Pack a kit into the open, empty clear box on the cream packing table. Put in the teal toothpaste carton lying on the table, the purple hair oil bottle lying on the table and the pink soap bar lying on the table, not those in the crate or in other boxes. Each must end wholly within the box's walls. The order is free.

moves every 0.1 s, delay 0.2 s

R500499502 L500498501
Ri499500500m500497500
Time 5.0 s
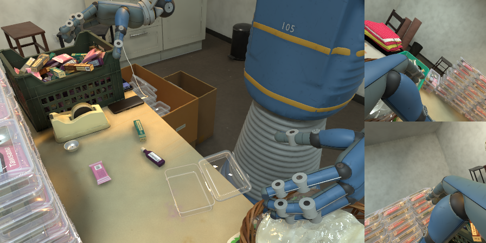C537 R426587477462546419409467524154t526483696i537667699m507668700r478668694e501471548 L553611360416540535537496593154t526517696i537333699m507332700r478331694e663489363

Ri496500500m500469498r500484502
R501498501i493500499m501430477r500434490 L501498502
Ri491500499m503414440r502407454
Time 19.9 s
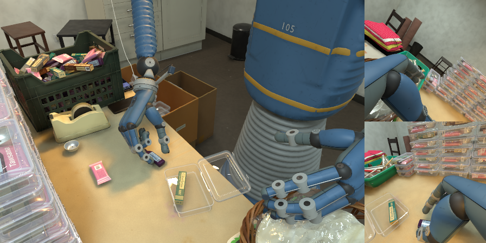C537 R478666427543579457429501429025t526539698i532610700m507570620r482565606e469543563 L553611360416540535537496593154t526517696i537333699m507332700r478331694e663489363

R502506500m499500500
Ri500501500
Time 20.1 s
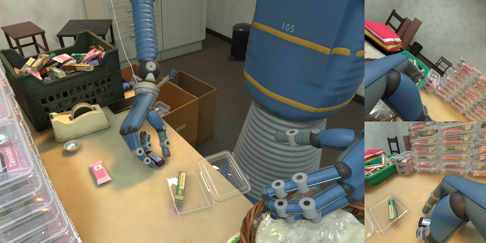C537 R479669426543579457429501430025t526539698i533610700m506570620r482565606e469547563 L553611360416540535537496593154t526517696i537333699m507332700r478331694e663489363

R501500501i501500500m499500500
Rt498499500m498500500
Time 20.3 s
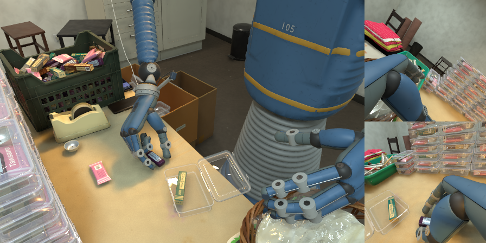C537 R479670426543579457429501430025t528539698i533611700m506570620r482565606e469548562 L553611360416540535537496593154t526517696i537333699m507332700r478331694e663489363

hold
Rt499504500i500498500
Rt499512500i500491500
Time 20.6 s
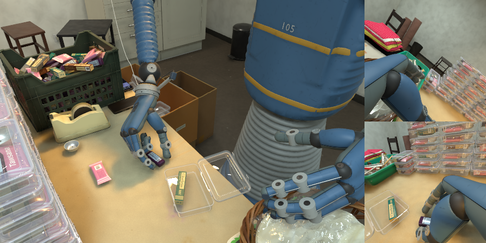C537 R479670426543579457429501430025t528539698i534611700m505570620r482565606e469548562 L553611360416540535537496593154t526517696i537333699m507332700r478331694e663489363

Ri500491500m499500500
Rt499510500i501490500
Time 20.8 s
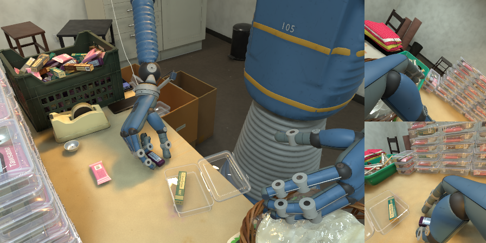C537 R479670426543579457429501430024t528540698i535610700m505570620r482565606e469548562 L553611360416540535537496593154t526517696i537333699m507332700r478331694e663489363

Rt498504500i501491500m499501501
Rt498503500i500496500
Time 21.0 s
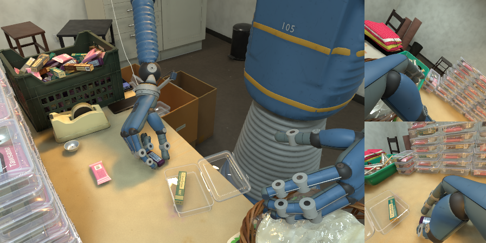C537 R479670426543579457429501430012t528549698i536606700m504569619r482565606e469548562 L553611360416540535537496593154t526517696i537333699m507332700r478331694e663489363

Rt498504498i498498498m501501500
Rt499512496i498491496m503501497r500500496
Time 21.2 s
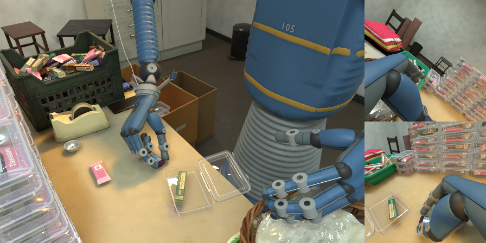C537 R479670426543579457429501430010t528550699i537602701m503569619r482565606e469548562 L553611360416540535537496593154t526517696i537333699m507332700r478331694e663489363

Rt500519494i499483494m503499495r500500495
Rt500519494i499482494m503499495r500500495
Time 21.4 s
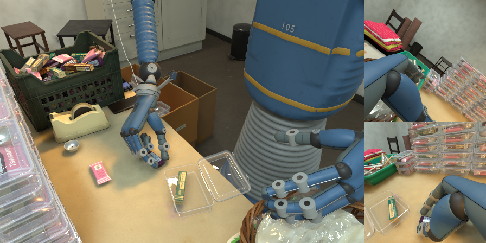C537 R479670426543579457429501430009t528551698i536603700m504570619r482565606e469548562 L553611360416540535537496593154t526517696i537333699m507332700r478331694e663489363

R499497501i499482495m502500495r500500495
R501487499t501517495i498482495m502500495r500500495
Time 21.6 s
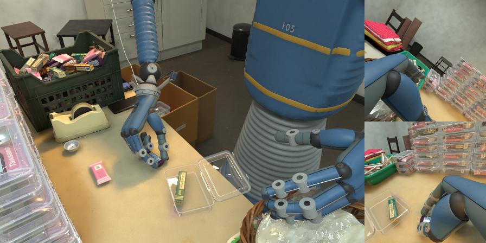C537 R479670426543579457429501430007t528553697i535602700m506569615r482565602e469548562 L553611360416540535537496593154t526517696i537333699m507332700r478331694e663489363

R503473496m502500495r500501496
R507456492i499481494m502500495r500501496
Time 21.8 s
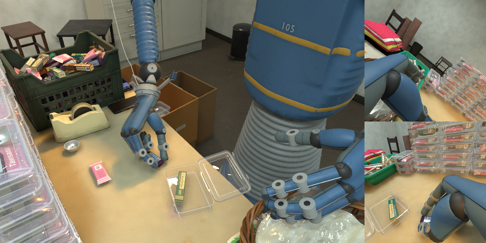C537 R479670426543579457429501430006t526554697i534602700m508569612r482565599e469548562 L553611360416540535537496593154t526517696i537333699m507332700r478331694e663489363

R509447489500501500500m501500495r500501496
R514443482499505499500m501500495r500501496
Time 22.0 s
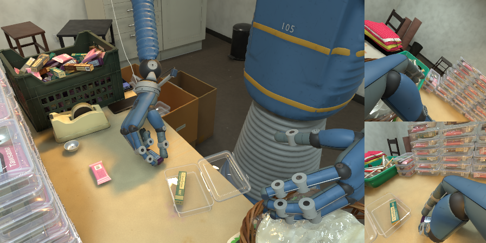C537 R480665425543579456428500430006t525553697i532602700m509569609r482565596e469545562 L552611360416540535537496593154t526517696i537333699m507332700r478331694e663489363

R518447477498510499500m500501496r500501497e512456471
R524461472496515498500r500502497
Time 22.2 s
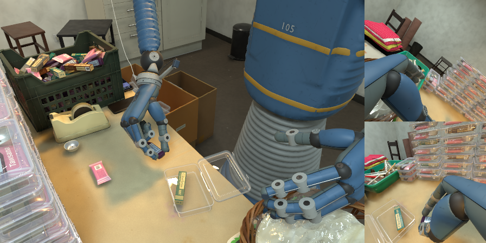C537 R481655422542579455427499431007t525553697i531602700m510569605r482566594e470536560 L553611360416540535537496593154t526517696i537333699m507332700r478331694e663489363

R525476471496518498500i501481494m501502498
R526489471495520498500
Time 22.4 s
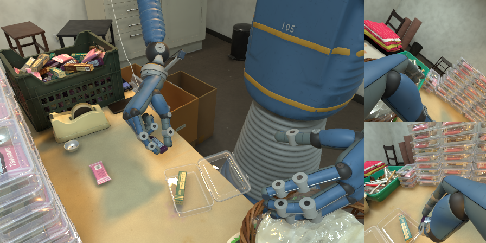C537 R485645417539577450422499437007t525553697i531602700m510570603r482567592e471527556 L553611360416540535537496593154t526517696i537333699m507332700r478331694e663489363

R525494471494520498500
R526497472494521498500
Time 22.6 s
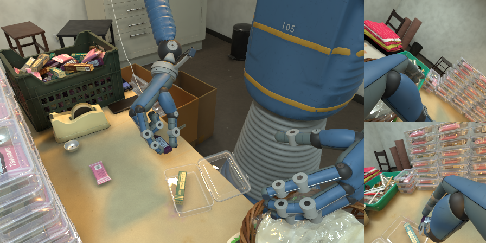C537 R489642411533575444415498447007t525553697i530602700m511571602r482568590e474524551 L553611360416540535537496593154t526517696i537333699m507332700r478331694e663489363

R526497472494521497500
R526497471494521498500
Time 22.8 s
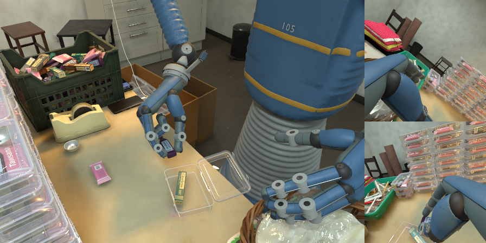C537 R492641405526573437409497459008t525553697i529602700m511571601r482568590e476525543 L553611360416540535537496593154t526517696i537333699m507332700r478331694e663489363

R525497471493521498500e522530451
R525497472494520498500
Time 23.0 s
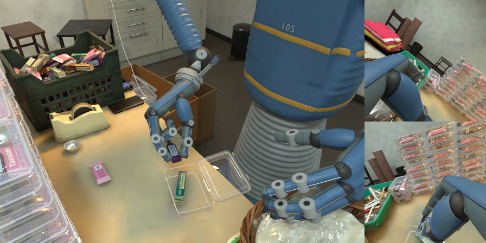C537 R496640400518570431404498472008t525553697i529602700m511571601r482568590e478528535 L553611360416540535537496593154t526517696i537333699m507332700r478331694e663489363

R524497474494519498500t502516495m500501500r500501500
R521497476495517499500
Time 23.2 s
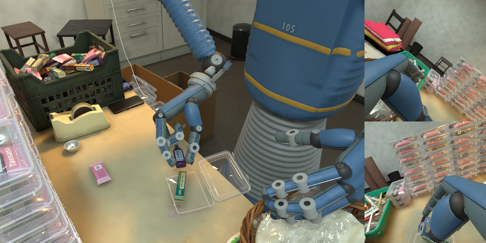C537 R500640394510567427401498485008t525553697i529602700m511571601r482568590e482533526 L553611360416540535537496593154t526517696i537333699m507332700r478331694e663489363

R518498480495515499500
R512498487497510499500
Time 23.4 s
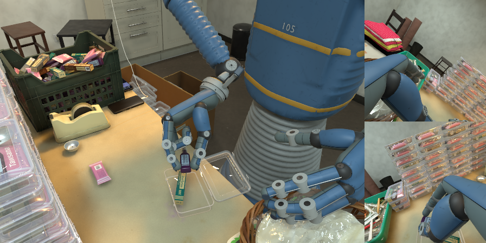C537 R504639389502565424400499497008t525553697i529602699m511572601r482569590e487538518 L553611360416540535537496593154t526517696i537333699m507332700r478331694e663489363

R506498495
hold
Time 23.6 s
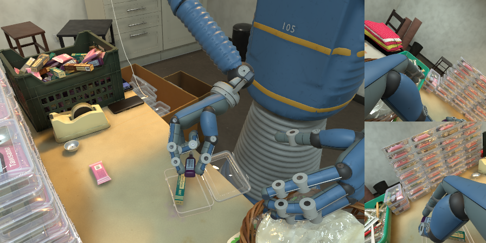C537 R506639385495563422400500507009t525553697i529602699m511572601r482569590e492541511 L553611360416540535537496593154t526517696i537333699m507332700r478331694e663489363

R500498502499499500500t502517495
Rt501511497i502486496
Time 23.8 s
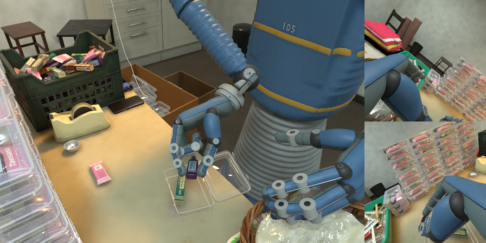C537 R507639384493562422400500509009t525553697i529602699m511572601r482569590e494543508 L553611360416540535537496593154t526517696i537333699m507332700r478331694e663489363

Rt500505499i501492498m500500499r500500499
R501501501
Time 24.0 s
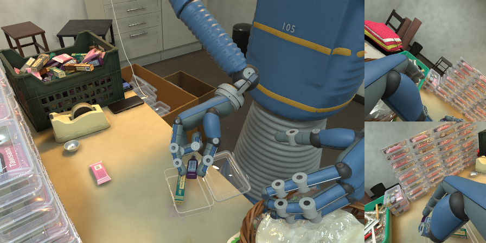C537 R507639384493562422400500509008t524553697i529602699m511572601r482569590e494543508 L553611360416540535537496593154t526517696i537333699m507332700r478331694e663489363

R501514499501499500500
R501530497t500507498
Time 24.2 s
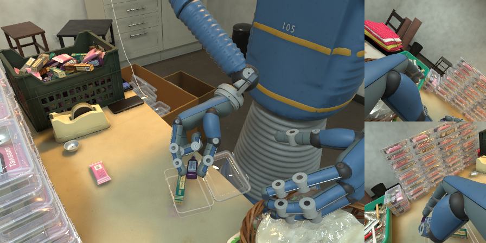C537 R507639384493562422400500509010t524552697i529602699m511572601r482569590e494543508 L553611360416540535537496593154t526517696i537333699m507332700r478331694e663489363

R500541496501499500500
R501543497t501509498i501490498m500500501r500500501
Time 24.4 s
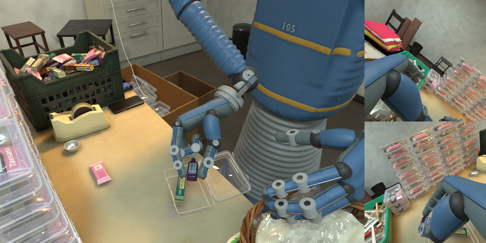C537 R507642384494563422400500508010t524551697i529602699m511572600r482569589e494544508 L553611360416540535537496593154t526517696i537333699m507332700r478331694e663489363

R501537499t502511497i502488497e509533494
R502531500t502513497i502486496
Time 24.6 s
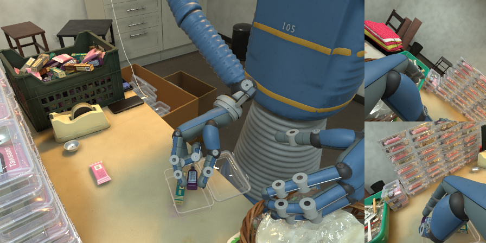C537 R507650382494563423400500507010t523551697i529602699m511572600r482569589e496549506 L553611360416540535537496593154t526517696i537333699m507332700r478331694e663489363

R501524501t502515496i502484495
R501517500t502517496i502483495
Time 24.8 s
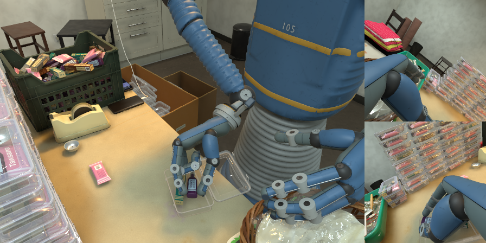C537 R508657382495563422400500507009t523552697i530601700m511572601r482569590e497554505 L553611360416540535537496593154t526517696i537333699m507332700r478331694e663489363

R500508500t502518495i502482495
Rt503518495
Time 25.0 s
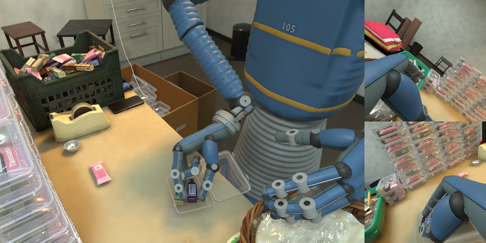C537 R508662382494563422400500507009t522552697i529601699m511572601r482569590e498559504 L553611360416540535537496593154t526517696i537333699m507332700r478331694e663489363

R500499502
R500498502501500500500t503512497i502487496
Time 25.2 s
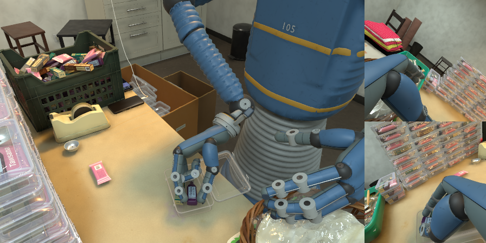C537 R508664381494563422400500507009t522552697i529601699m511572601r482569590e499561504 L553611360416540535537496593154t526517696i537333699m507332700r478331694e663489363

Rt502506499i501493498m500500499r500500499
R500498501
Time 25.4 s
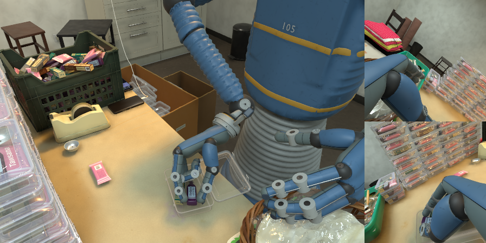C537 R508664381494563422400500507009t522552697i529601700m511572601r482569590e499561504 L553611360416540535537496593154t526517696i537333699m507332700r478331694e663489363

Rt501505499i500495499
R501499501t500502499i500498499m500500501r500500501
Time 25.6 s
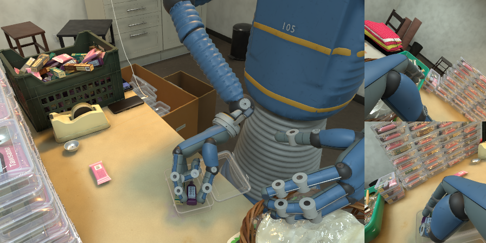C537 R507664382494563423400500507009t522551697i529601700m511572601r482569590e499560504 L553611360416540535537496593154t526517696i537333699m507332700r478331694e663489363

Rt500500499i500501500m500500501r500500501
Rt500499500i500502500
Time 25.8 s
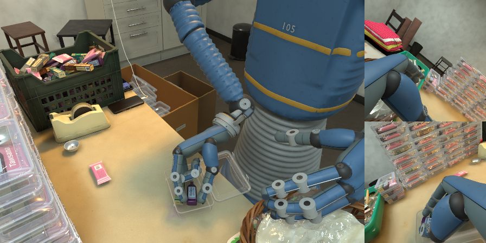C537 R507664381494563423400500507010t522551698i529602700m511572600r482569589e499560504 L553611360416540535537496593154t526517696i537333699m507332700r478331694e663489363

Rt500497500i500503500
Rt500496500i500504500
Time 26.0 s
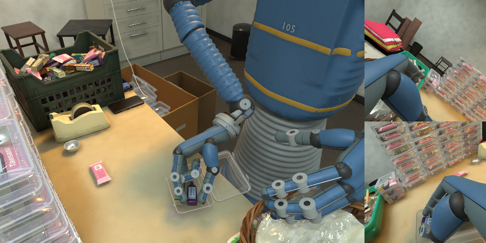C537 R508664381494564423400500507011t522550697i529603700m511572601r482569590e499561504 L553611360416540535537496593154t526517696i537333699m507332700r478331694e663489363

R500497502t501494500i499502500m500499504r500498504
Rt503495500m500499509r500497509
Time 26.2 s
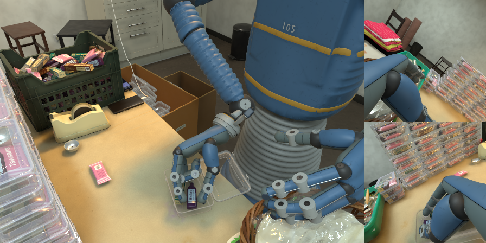C537 R508664381494563423400500507014t522549697i529604700m511572601r482569590e499561504 L553611360416540535537496593154t526517696i537333699m507332700r478331694e663489363

Rt504497500i499500500m500499509r500496510
Rt503499500m500499505r500498510
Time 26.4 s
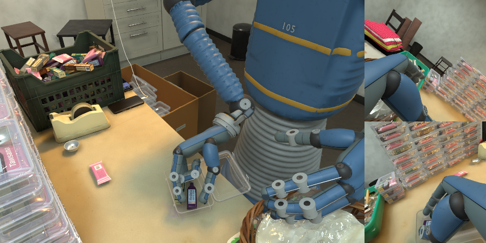C537 R508664382494564423400500507018t522545697i529606700m511572603r482568592e499561504 L553611360416540535537496593154t526517696i537333699m507332700r478331694e663489363

R500497501t502499501m499497507r500499507
R500486501m499498507r500500505
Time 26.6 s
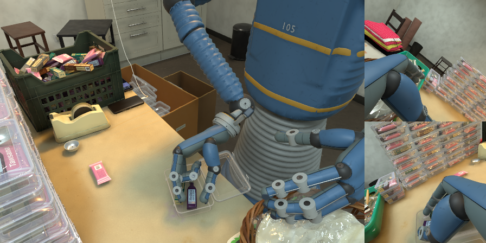C537 R508664382494564423400500507019t525543697i528606700m511571610r482565600e499560504 L553611360416540535537496593154t526517696i537333699m507332700r478331694e663489363

R497473502500499500500
R484466507502496500500t501500500m500501503
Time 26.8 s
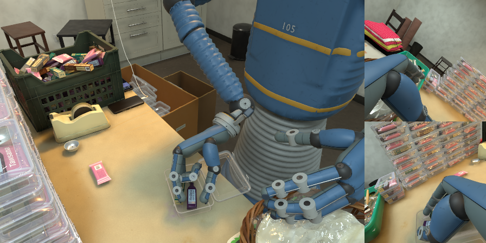C537 R508663382494564423400500507019t525543698i528606700m511569613r482565604e499560504 L553611360416540535537496593154t526517696i537333699m507332700r478331694e663489363

R468469513504493500500m500501503
R452478519505490501500
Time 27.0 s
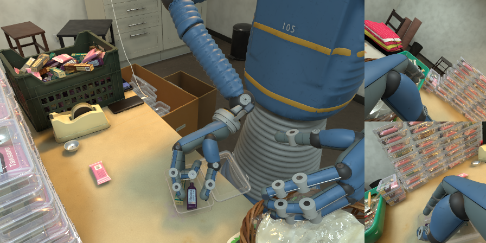C537 R507658382495563423400500507019t526542698i528607700m511568617r482565606e498558504 L553611360416540535537496593154t526517696i537333699m507332700r478331694e663489363

R445487522506488501500m500501502e469471540
R442495524507487501500m500501501e471475542
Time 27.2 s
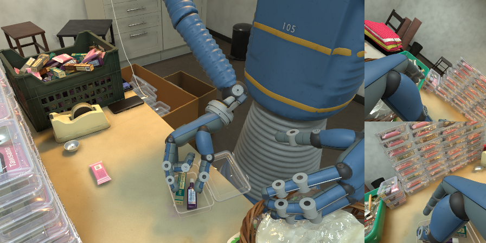C537 R501653384498566425400499502019t526543698i528607700m511569618r482565606e494551508 L553611360416540535537496593154t526517696i537333699m507332700r478331694e663489363

R441498524507486501500e475479540
R442499524507486502500e479482537
